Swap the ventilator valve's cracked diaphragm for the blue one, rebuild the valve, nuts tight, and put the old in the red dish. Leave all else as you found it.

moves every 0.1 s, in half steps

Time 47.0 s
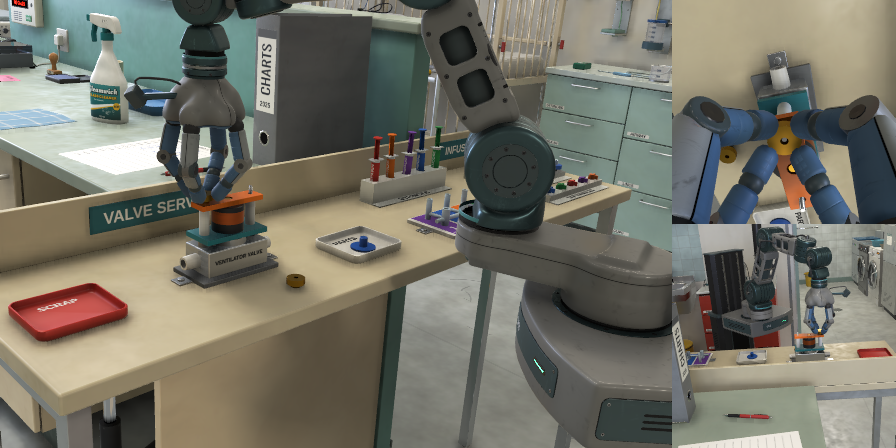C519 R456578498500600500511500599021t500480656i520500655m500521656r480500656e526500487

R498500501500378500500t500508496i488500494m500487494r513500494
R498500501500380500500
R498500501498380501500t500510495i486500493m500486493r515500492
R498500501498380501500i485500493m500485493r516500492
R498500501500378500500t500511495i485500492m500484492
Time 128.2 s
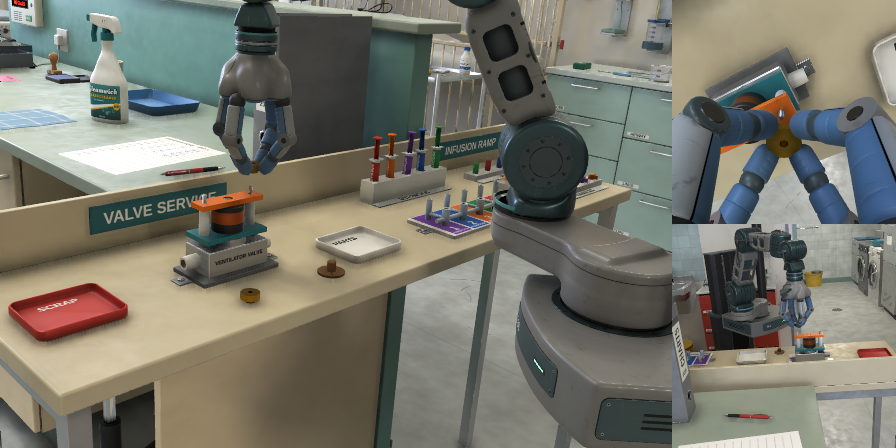C519 R471572512501600500590499457020t500480656i520500656m500520656r480500656e542499501

R497518504
hold
R500500500501500502500
R500500500
hold
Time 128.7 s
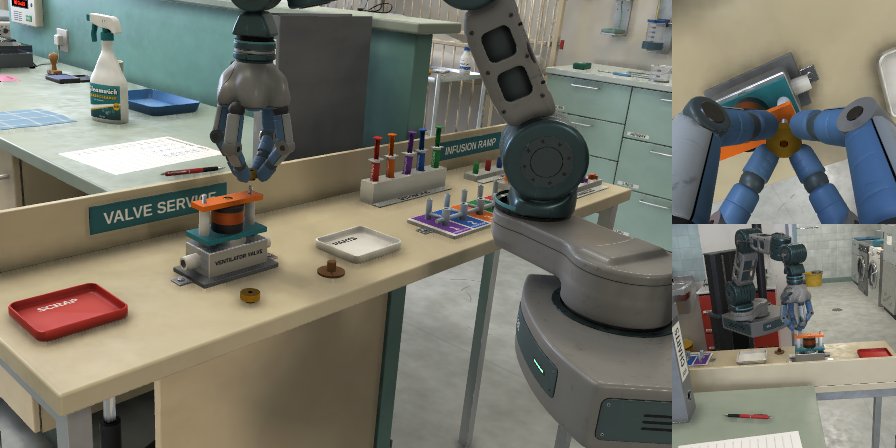C519 R471574513500600500592500460020t500480656i520500656m500520656r480500656e542500502

R500502500
R499508498
R501518497
R502522499
R500520500500508500500
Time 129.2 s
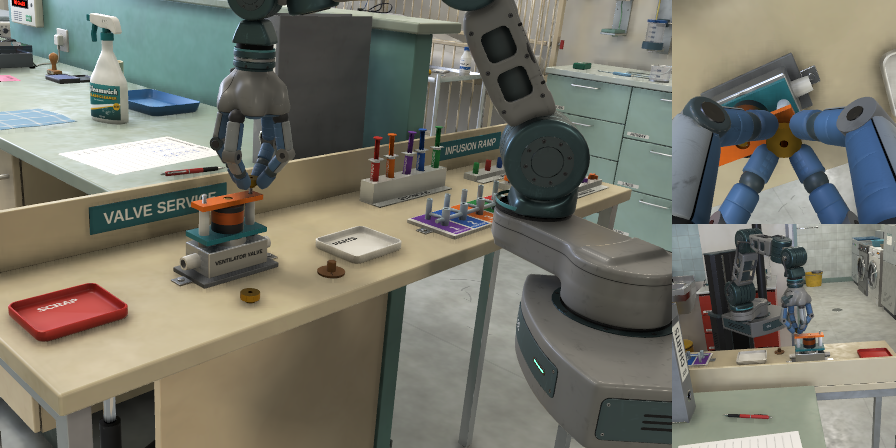C519 R471577512500600500591500460020t500480656i520500656m500520656r480500656e541500502

R500512500500550500500r519499489e497506504
R500504500500594500500
R500502500500616500500
R500502500500622500500
R500502500500622500500
